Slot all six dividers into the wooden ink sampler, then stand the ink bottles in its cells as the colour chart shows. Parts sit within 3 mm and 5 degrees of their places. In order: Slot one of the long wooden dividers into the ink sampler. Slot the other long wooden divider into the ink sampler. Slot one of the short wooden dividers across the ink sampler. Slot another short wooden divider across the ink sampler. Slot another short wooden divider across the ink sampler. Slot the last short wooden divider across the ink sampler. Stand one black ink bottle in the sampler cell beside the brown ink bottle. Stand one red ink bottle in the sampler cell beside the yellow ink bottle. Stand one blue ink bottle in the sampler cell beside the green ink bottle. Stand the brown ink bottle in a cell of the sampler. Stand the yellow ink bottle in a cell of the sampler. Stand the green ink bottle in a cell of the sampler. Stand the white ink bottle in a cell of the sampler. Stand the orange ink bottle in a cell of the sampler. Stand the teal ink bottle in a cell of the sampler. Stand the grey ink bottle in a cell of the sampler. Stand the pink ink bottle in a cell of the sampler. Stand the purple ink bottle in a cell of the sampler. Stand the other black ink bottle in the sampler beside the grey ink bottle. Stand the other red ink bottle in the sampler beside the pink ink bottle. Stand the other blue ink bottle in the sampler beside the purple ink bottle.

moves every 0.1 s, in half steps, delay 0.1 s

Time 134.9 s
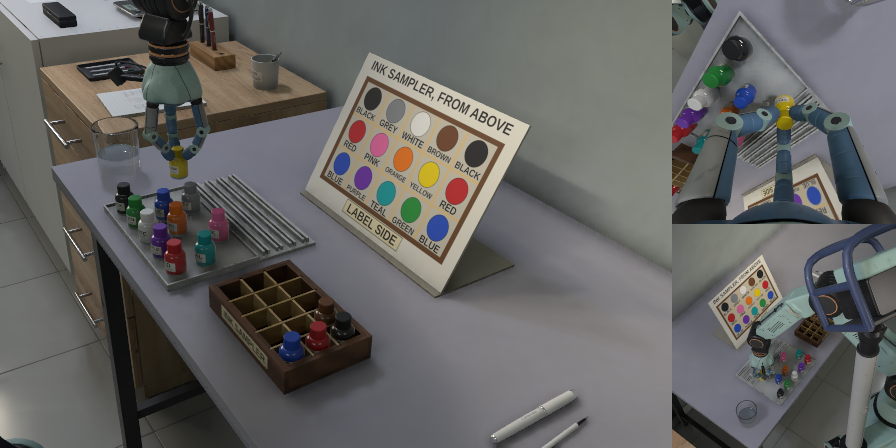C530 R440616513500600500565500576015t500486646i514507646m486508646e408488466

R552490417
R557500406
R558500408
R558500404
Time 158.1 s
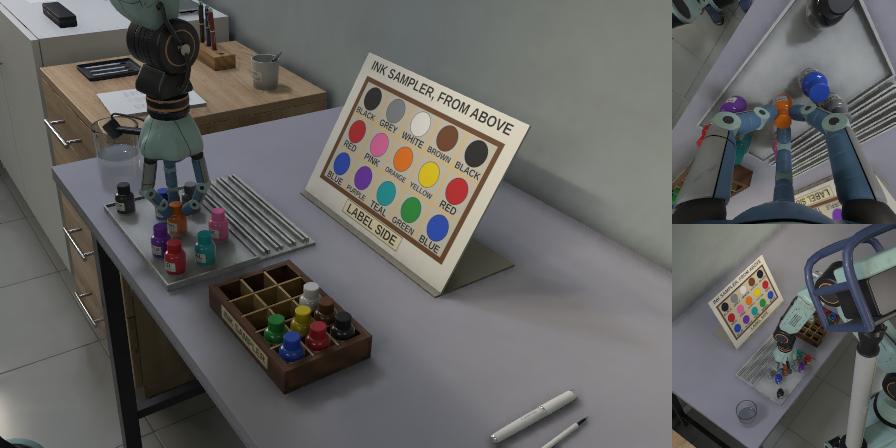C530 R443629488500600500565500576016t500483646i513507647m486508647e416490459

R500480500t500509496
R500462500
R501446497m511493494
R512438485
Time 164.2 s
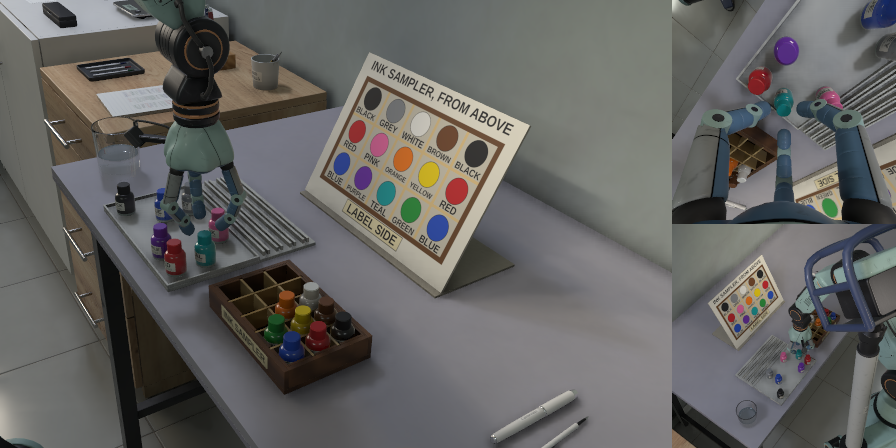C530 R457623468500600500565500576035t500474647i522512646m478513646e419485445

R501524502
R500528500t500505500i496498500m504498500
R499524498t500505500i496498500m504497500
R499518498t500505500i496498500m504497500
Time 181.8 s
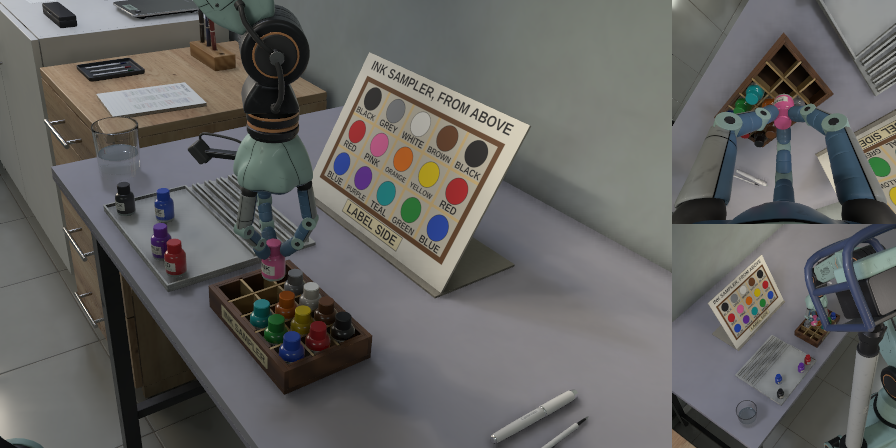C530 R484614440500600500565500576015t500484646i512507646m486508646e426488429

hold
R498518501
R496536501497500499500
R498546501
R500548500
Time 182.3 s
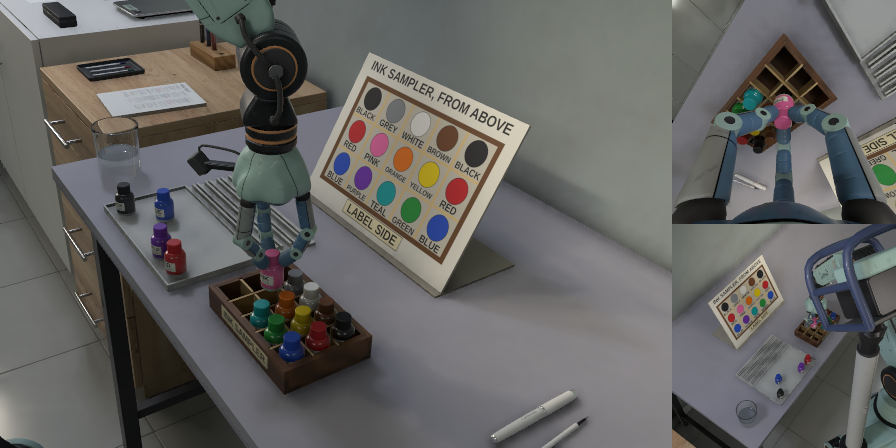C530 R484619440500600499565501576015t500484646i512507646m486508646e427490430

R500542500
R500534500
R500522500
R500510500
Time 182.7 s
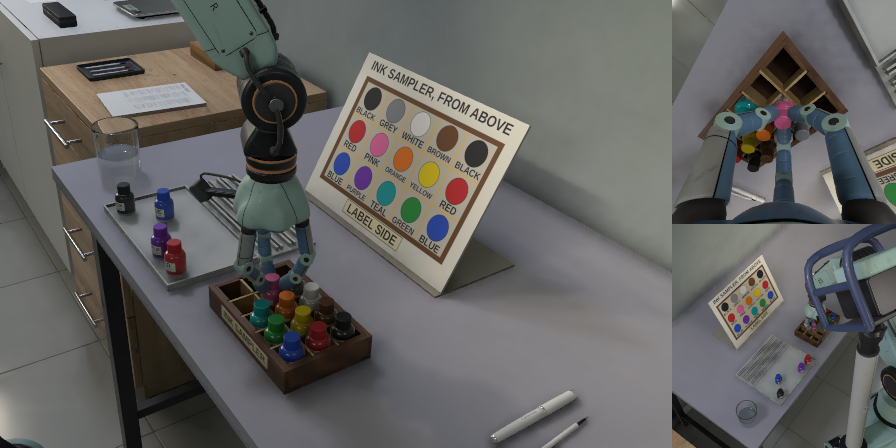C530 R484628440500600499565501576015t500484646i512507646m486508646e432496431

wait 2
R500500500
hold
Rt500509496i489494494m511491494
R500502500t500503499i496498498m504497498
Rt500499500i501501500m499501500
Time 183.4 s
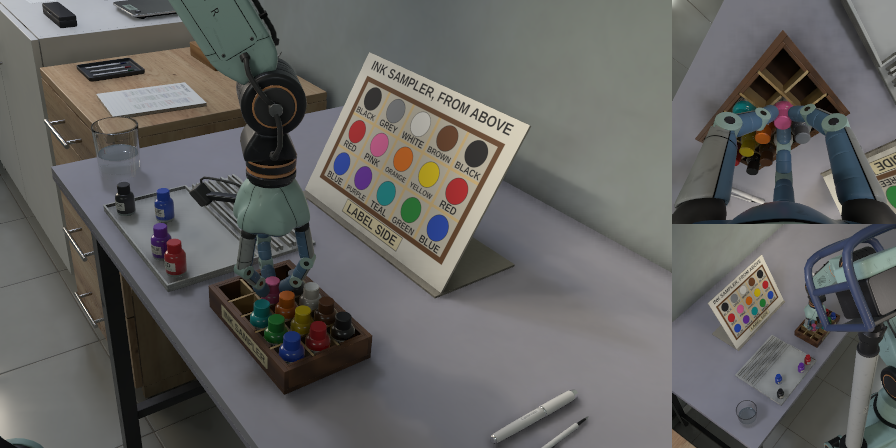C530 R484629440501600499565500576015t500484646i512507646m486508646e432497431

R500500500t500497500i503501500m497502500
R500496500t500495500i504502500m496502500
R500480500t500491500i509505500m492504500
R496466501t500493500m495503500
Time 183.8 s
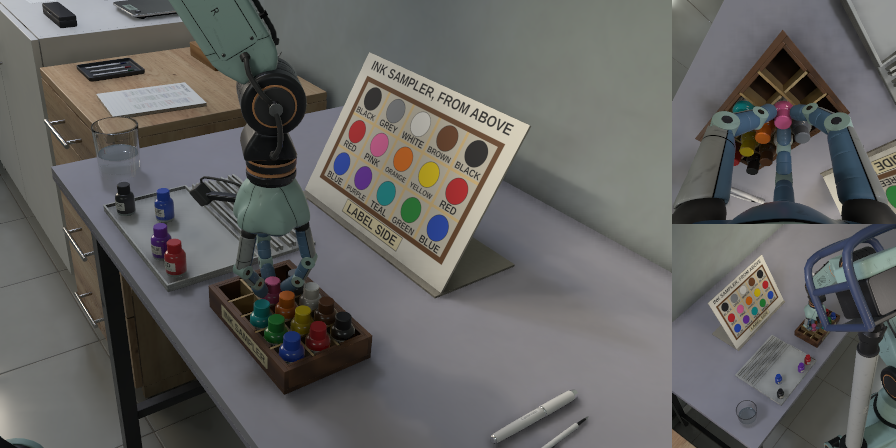C530 R484628440501600499565500576021t500481647i515509646m483510647e432496431

R481464513t500497500i505503500
R465470526
R441480543
R425492558
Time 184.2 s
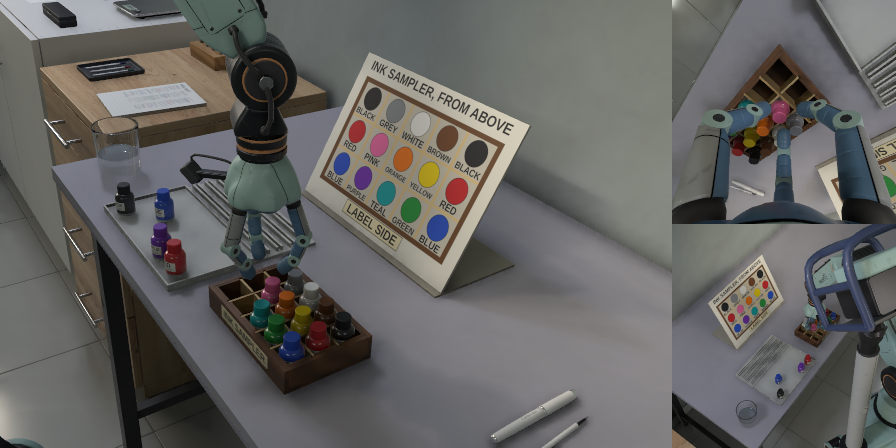C530 R480621443501600499565500576035t500475647i522513647m478512647e427490432

R415498564501500502500
R417500563
R415500564503500501500
R416502561
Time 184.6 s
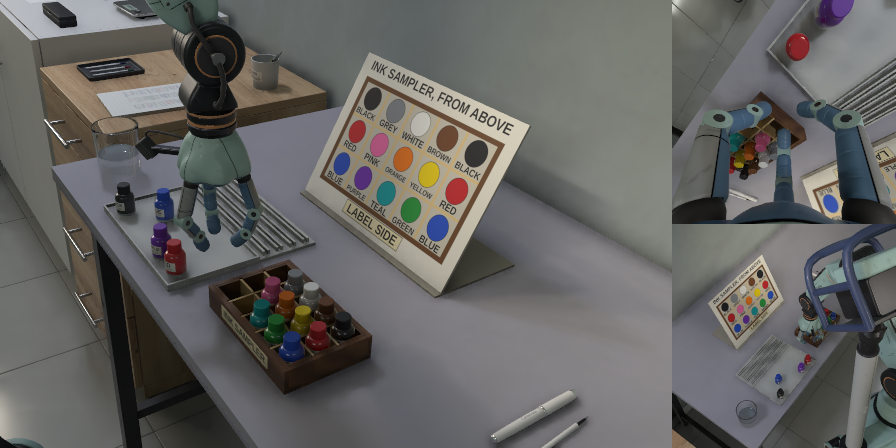C530 R462620456501600499565501576035t500475647i522513647m478512647e420484438

R420502560
R427504555
R446510539
R470514522
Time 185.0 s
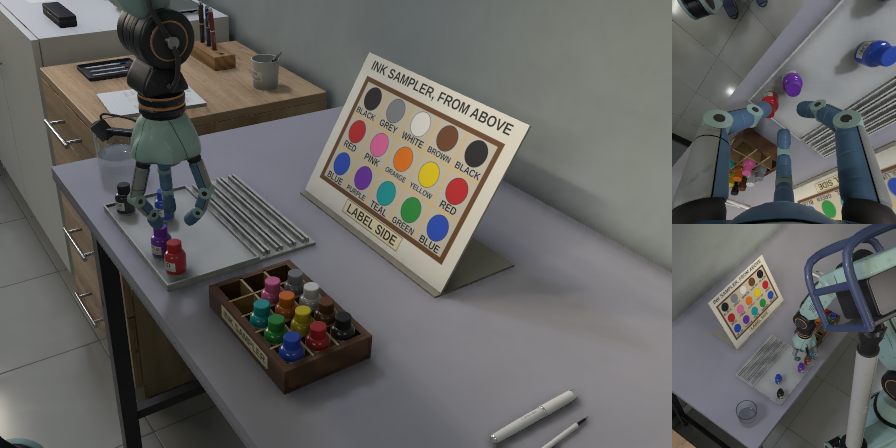C530 R444621469501600499565500576035t500475647i522513647m478512647e413481446

R488510509
hold
hold
hold
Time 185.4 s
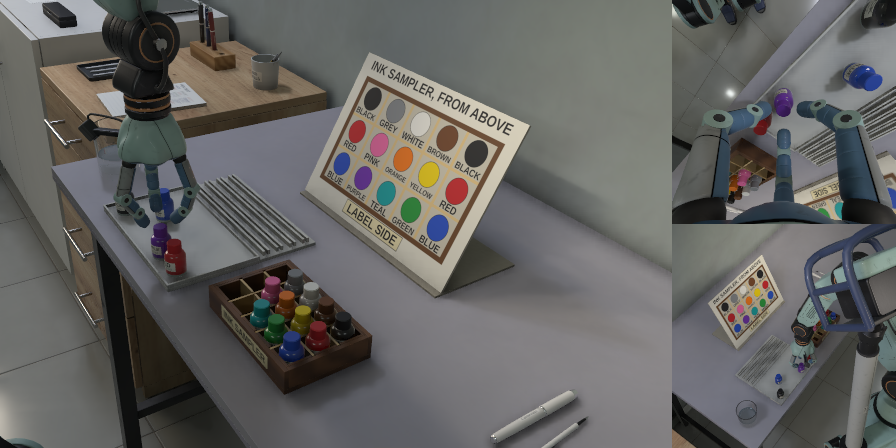C530 R440623472500600500565500576035t500475647i522513647m478512647e413481448

hold
R500510500t500505500i496497500m505497500
R500522500
R500528500t500505500i496497500m505497500
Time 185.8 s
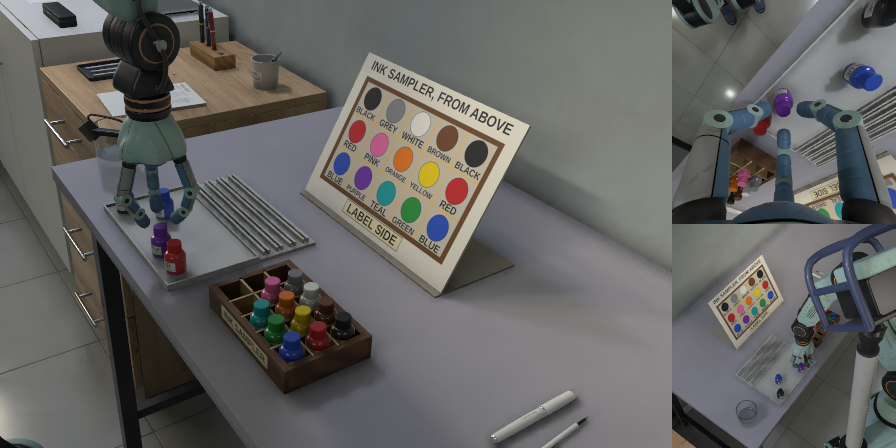C530 R440624472500600500565500576033t500476647i521512647m479512647e413482448

R500526500t500505500i495498500m505497500
R500518500t500505500i495498500m505497500
R500510500t500505500i495498500m505497500
Rt500500499i495497500m501500500
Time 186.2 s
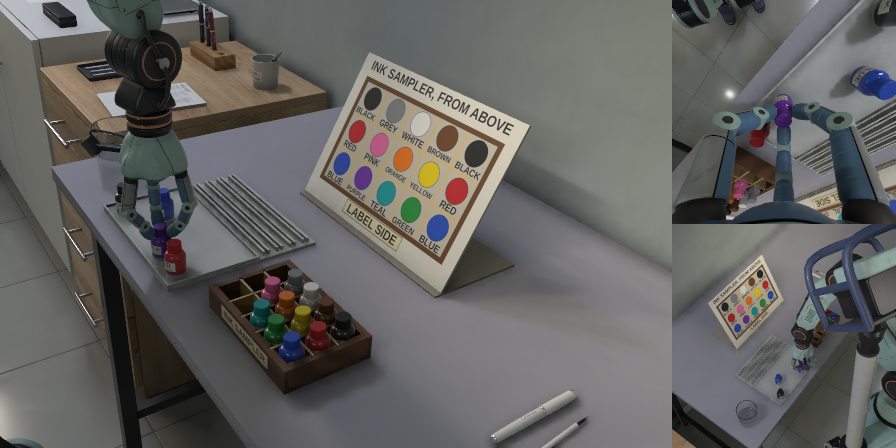C530 R440629472500600500565500576019t500483647i516509647m485509647e416485450

Rt500503499i497498499m504498498
Rt500508496i491495495m511494494
R500500500t500513494i486492491m516491491
R500492500t500510495i489493493m513493493
R500480500t500509496
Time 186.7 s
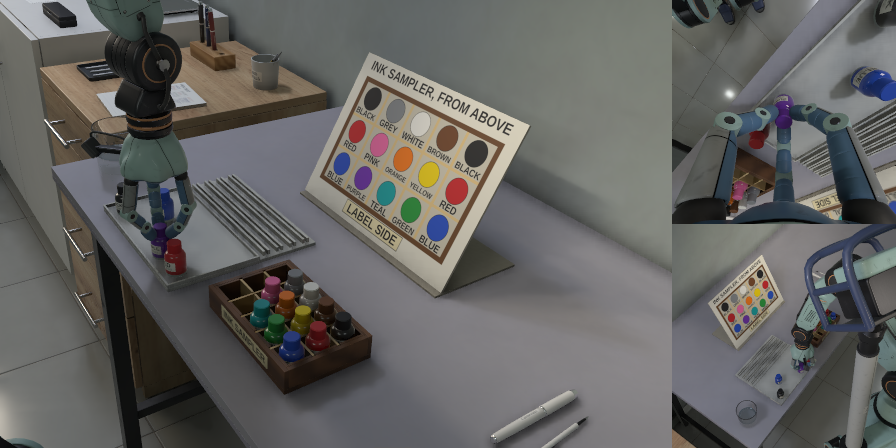C530 R440629472500600500565500576015t500484646i513508647m486508647e417486451

R502460499
R503444497i489494494m512492493
R512438487
R526442471
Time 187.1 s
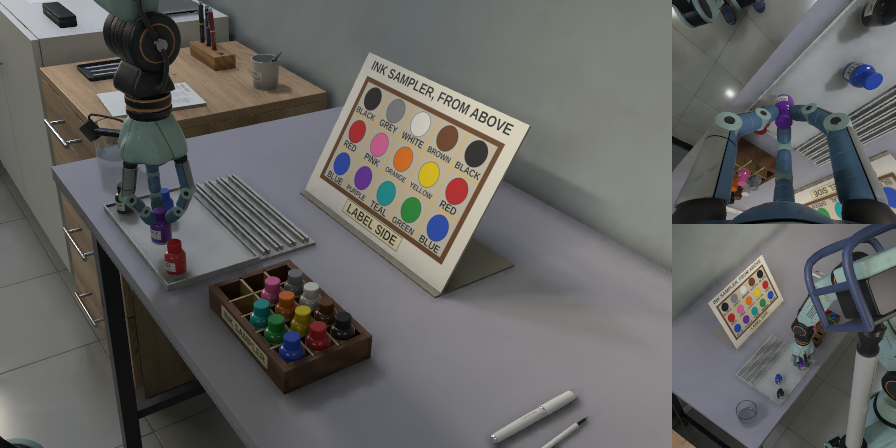C530 R441621471500600500565500576015t500484646i514508646m487508647e412480447

R547460453
R562480437
R570494429
R571498427500500500500
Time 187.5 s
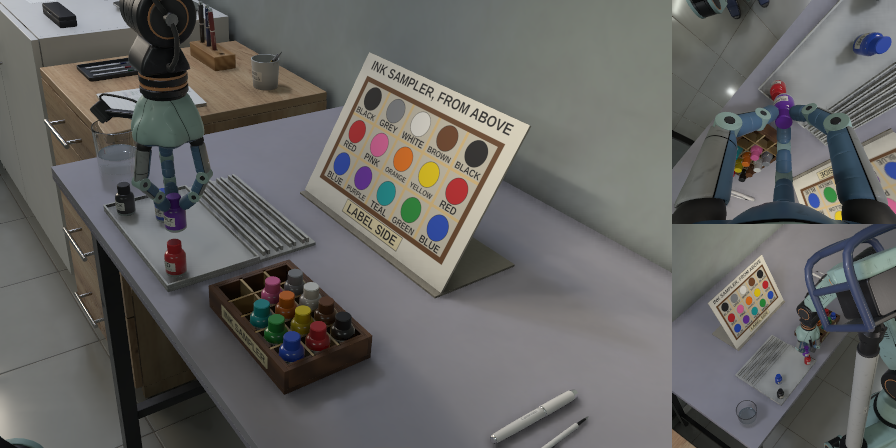C530 R450612462500600500565500576015t500484646i513508646m486508647e410476439

R571500427t500511495i488493493m513492492
R571502427t500512495i486492492m515491491
R570502429t500513494i484491491m516490490
R562504437
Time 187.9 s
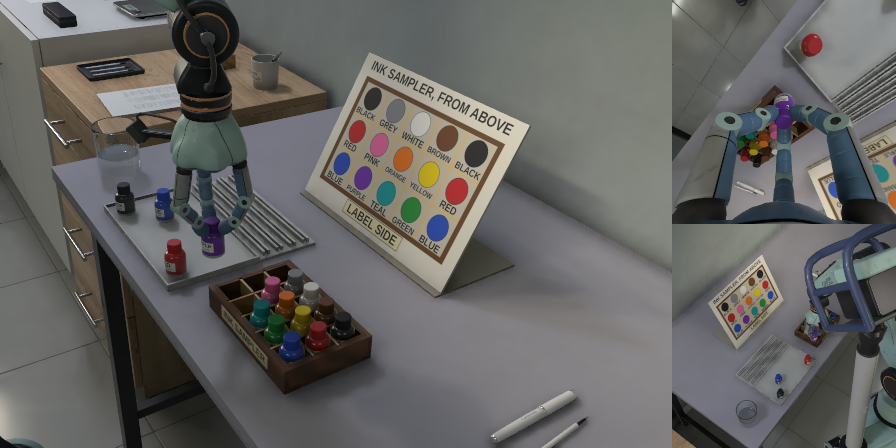C530 R466612446500600501565500576015t500484646i513508646m487508646e416480431

R543506454
R526508471i485491491
R512508487t500511495i487492493m514491492
R505504496t500509496i489494494m511493494
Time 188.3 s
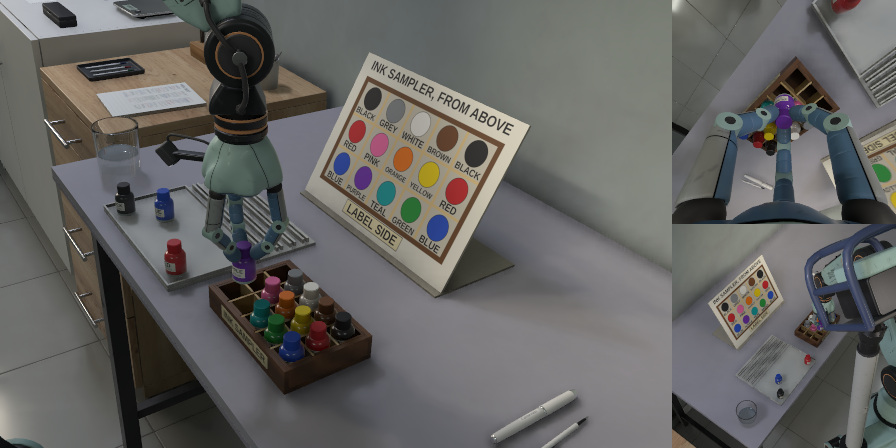C530 R476613435500600501565500576015t500485646i513508646m487508646e422484427

hold
R500500500
hold
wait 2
R500518500498500501500
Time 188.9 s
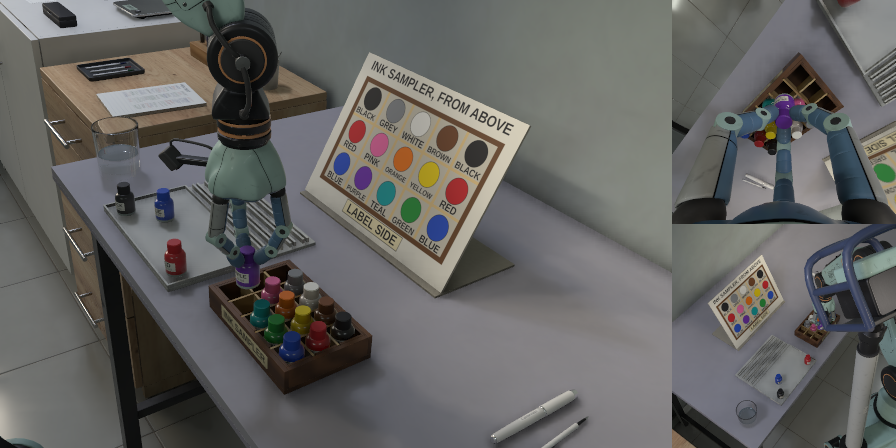C530 R477614435500600500565500576015t500484646i513508646m486508647e422484427

R499538498
R499548498
R500548500
R500542500
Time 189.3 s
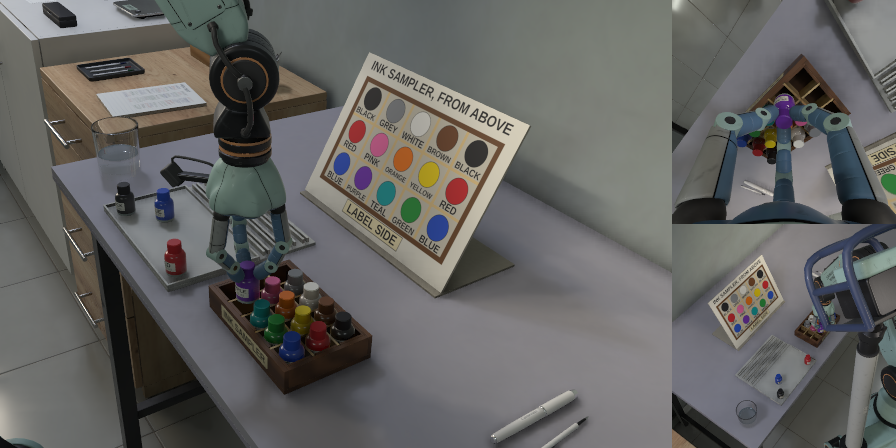C530 R477621434500600499565501576015t500484646i513508646m486508647e426488427

R500532500
R500522500m511492494
R500512500
hold
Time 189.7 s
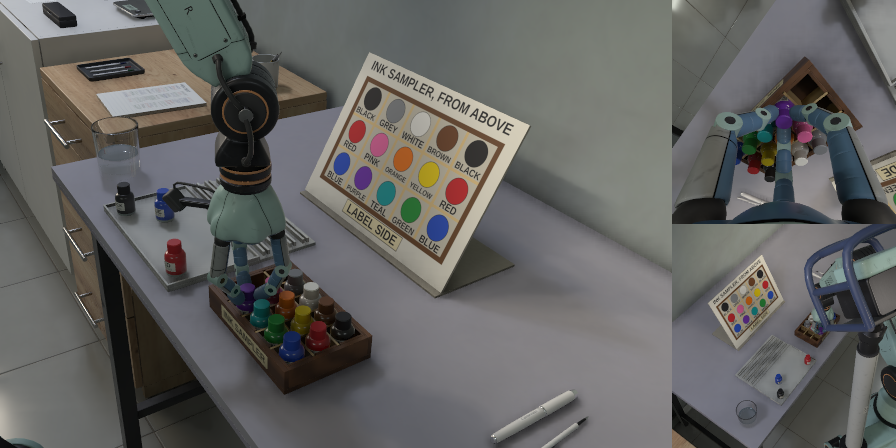C530 R476629434500600499565501576015t500484646i513508646m486508647e430493428

Ri490493494
hold
hold
R500502500t500505498i495497497m506496497
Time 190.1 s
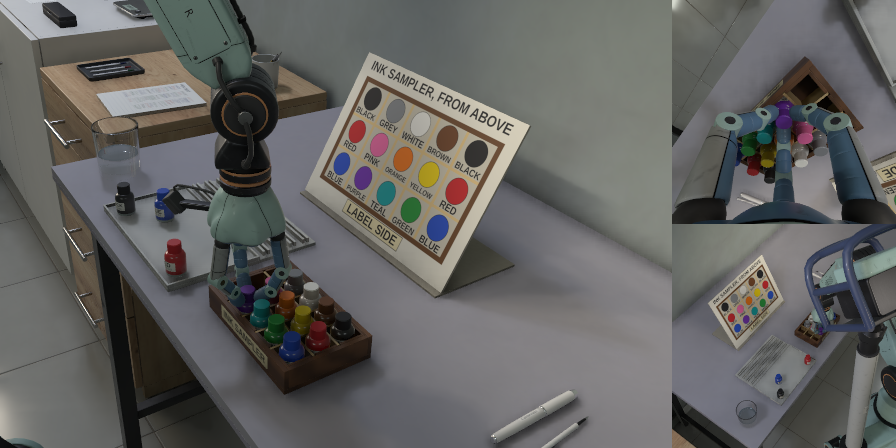C530 R476629434500600499565501576015t500484646i513508646m486507647e430493428

Rt500501500i499500500m500500501
Rt500498500i502501500m498501500
R500496500t500496500i503502500m496502500
R500482500t500491500i507504500m492504499
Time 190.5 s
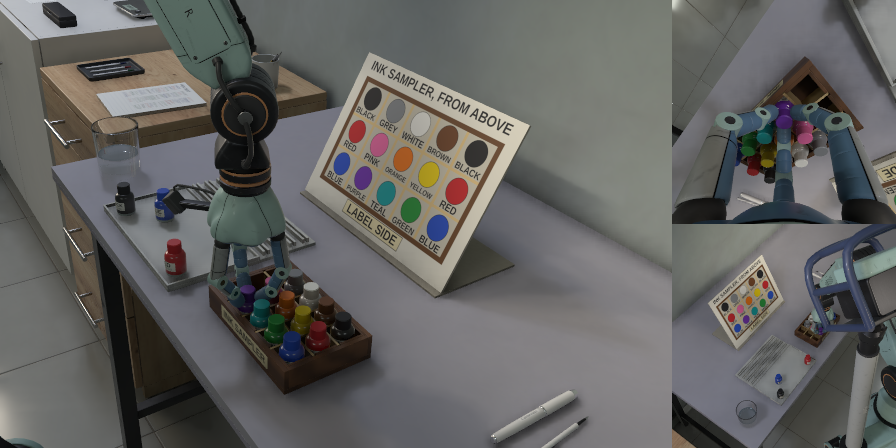C530 R476629434500600499565501576018t500483647i515509647m485508647e430493428

R497466503t500492500i507504500
R485462516m495503500
R472470534i502501500
R455482557m500501500
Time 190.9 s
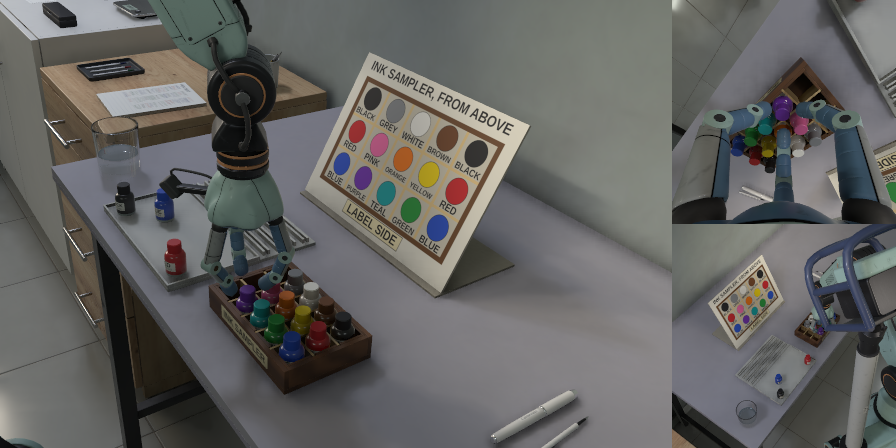C530 R475623436500600500565500576034t500475647i521513646m478512647e426489428

R440492574
R434498580
R432500581
R433500583
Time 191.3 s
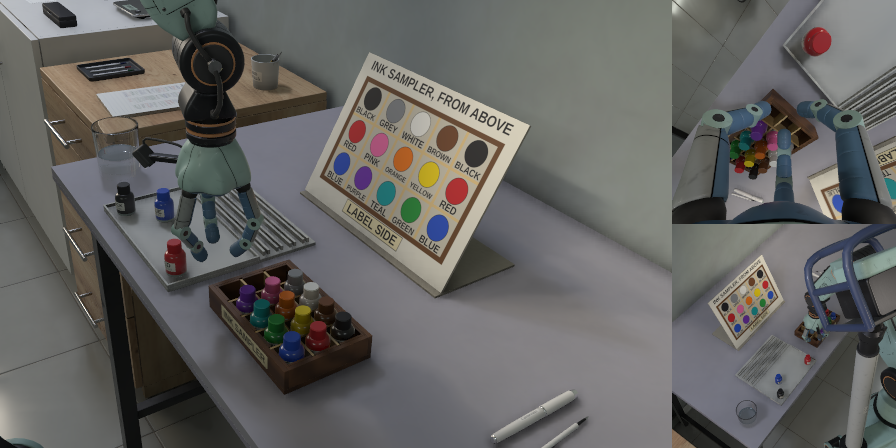C530 R463620451500600499565501576035t500474647i522513646m478513647e420484436

R434500580
R432500581
R430500581
R433500583
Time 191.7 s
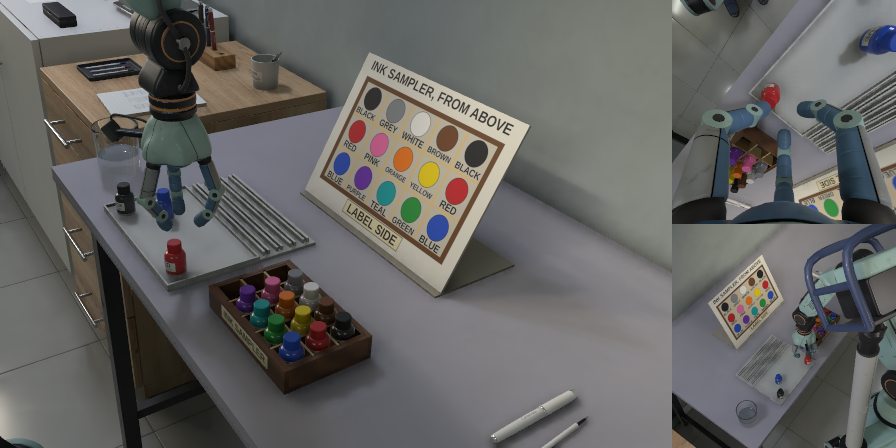C530 R448620468500600499565501576035t500474647i522513646m478513647e414481445

R432500581503500501500
R432502581
R434502580
R437502577
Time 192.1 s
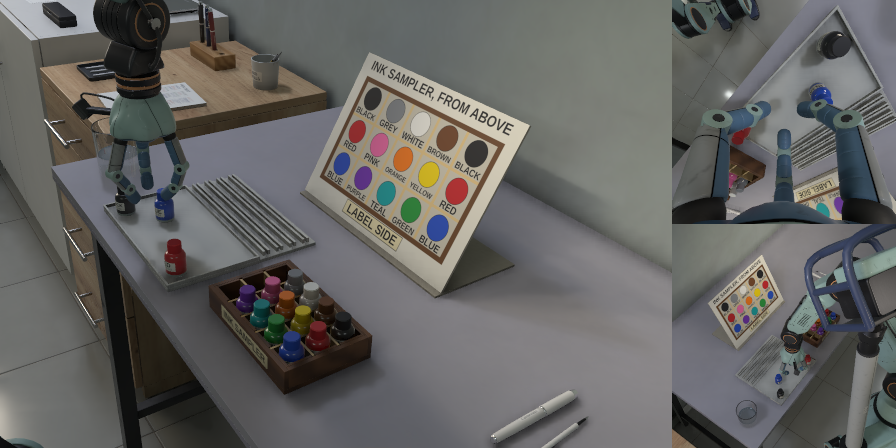C530 R433620486500600499565500576035t500474647i522513646m478513647e407481456

R441504571
R457510550
R476514528
R492510512
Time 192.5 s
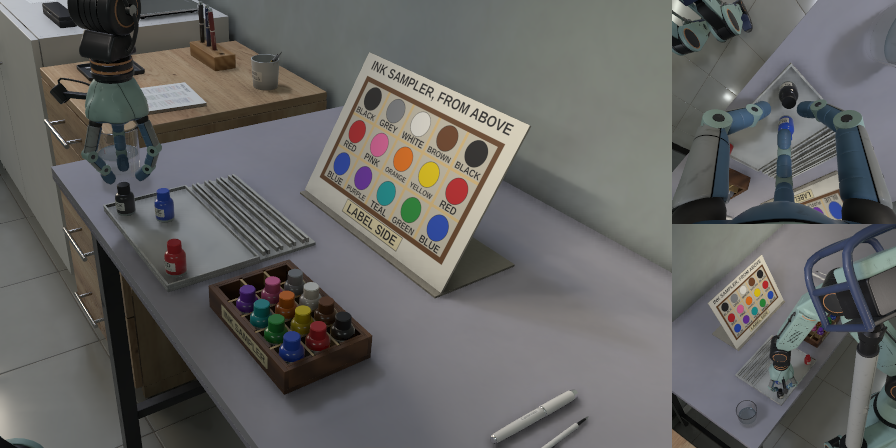C530 R420622501500600499565500576035t500474647i522513646m478513647e402482465

hold
hold
hold
hold
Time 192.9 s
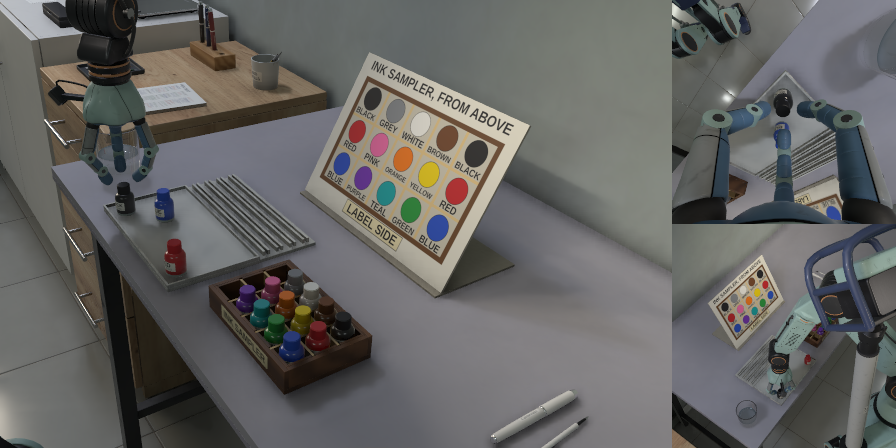C530 R419623502500600500565500576035t500474647i522513646m478513647e402483466

R502512499t500505500i496497500m504497500
R501522497
R501526497t500505500i496497500m504497500
R500526500t500505500i496498500m505497500
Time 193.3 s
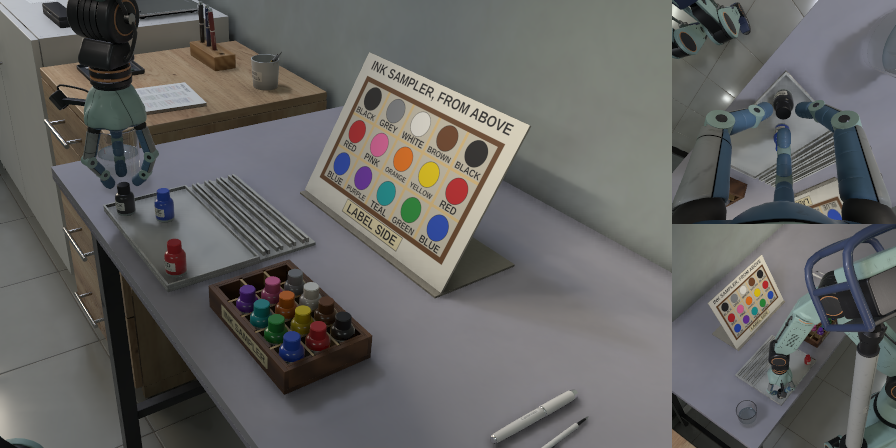C530 R419625502500600500565500576029t500478647i520511647m480511647e403485467

R500518500t500505500i496498500
R500510500t500505500i496498500m505498500
R500504500t500505500i496498500m505497500
Rt500501499i499499499m501499499
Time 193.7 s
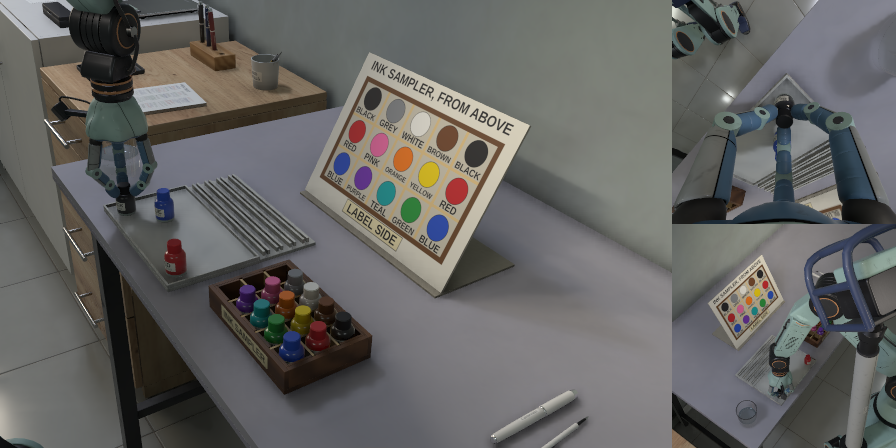C530 R420629502500600500565500576019t500483647i516509647m485509647e405488469

Rt500505497i493496496m507496496
R500498500t500510494i487492492m513493492
R500490500t500513493i484491490m516491490
R500480500t500512494i484491491
R500462500
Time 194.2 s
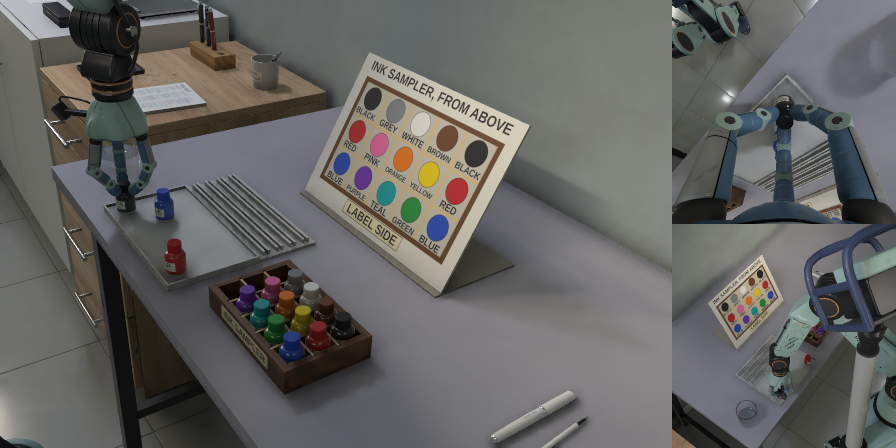C530 R420628502500600500565500576015t500485646i514508646m487508646e405487469

R501446497
R515438488
R532440477
R556460460500500500500
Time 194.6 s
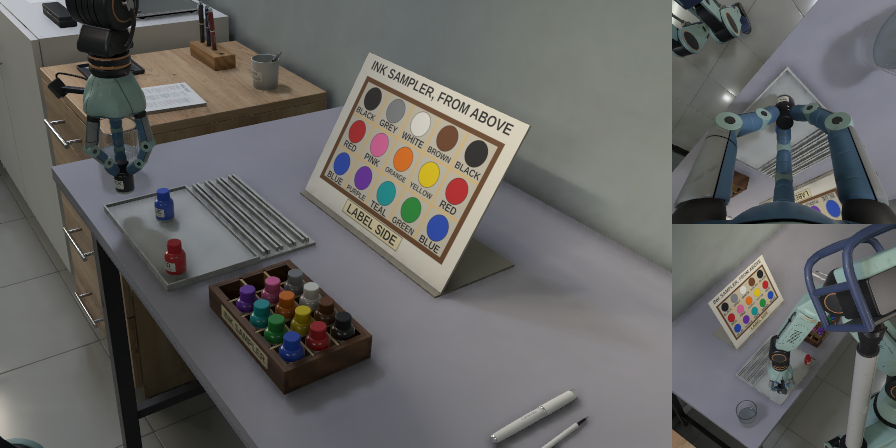C530 R421618501500600500565500576015t500485646i514508646m487507646e401480462

R572482446
R580494440
R581500438
R581500438
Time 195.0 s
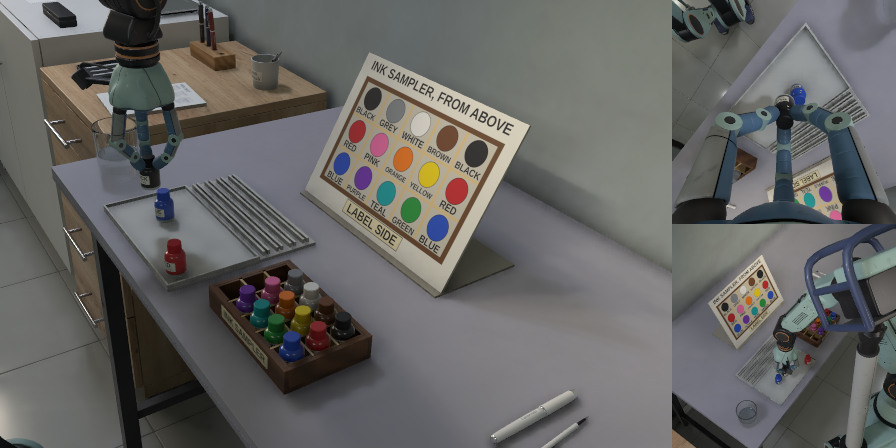C530 R435612491500600501565500576015t500485646i514508646m487507646e404477453

R581500438
R583500437
R582500440
R580500438
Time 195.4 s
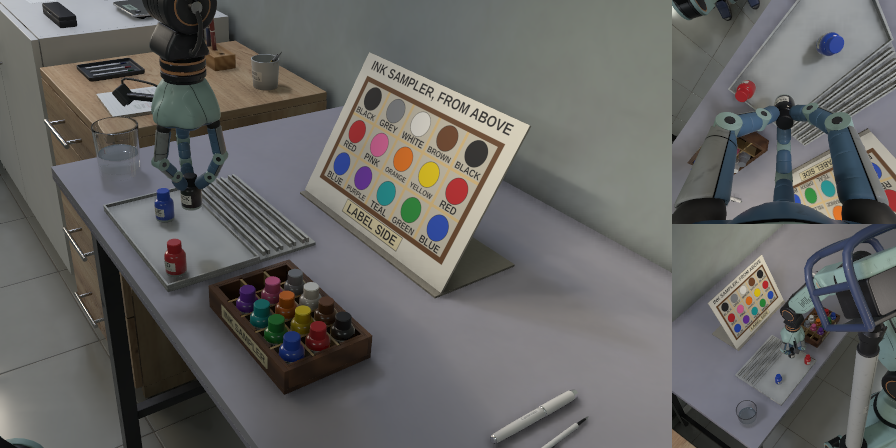C530 R454612477499600501565500576015t500485646i514508646m487507646e412480446

R580500438
R581500438
R581500438
R573502445
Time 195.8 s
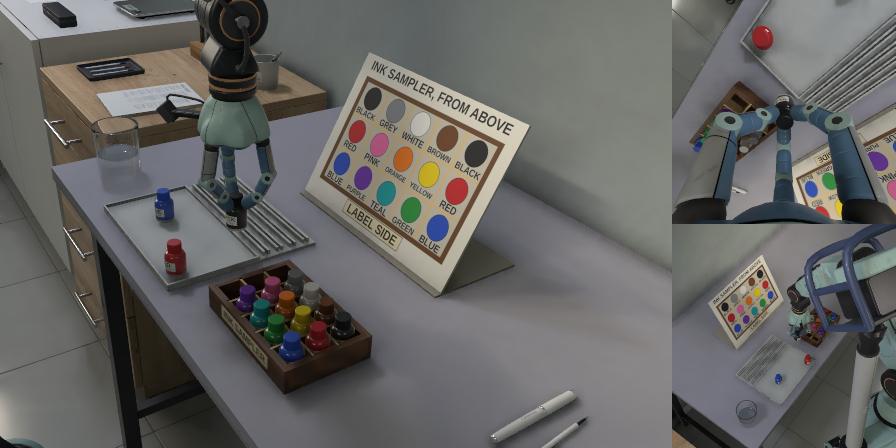C530 R471612463499600501565500576015t500485646i514508646m487507646e420484440

R562506454
R543508467
R523506483
R509506495
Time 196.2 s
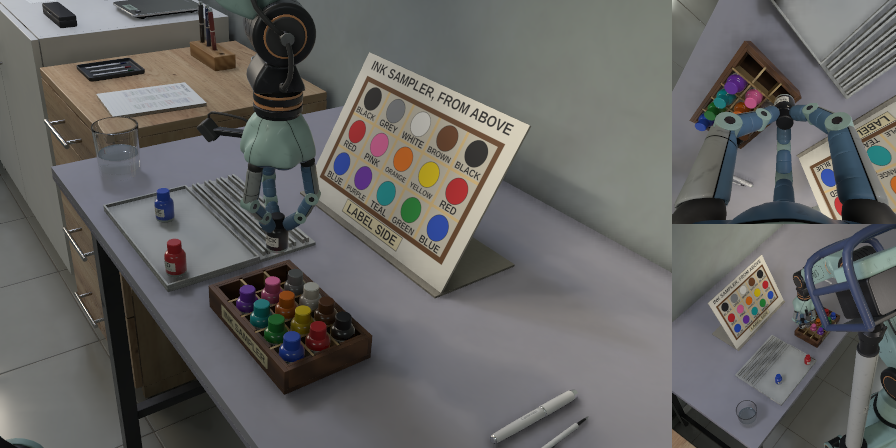C530 R485613453499600501565500576015t500485646i514508646m487507646e426490435

R502504499499500498500
hold
R500500500
hold
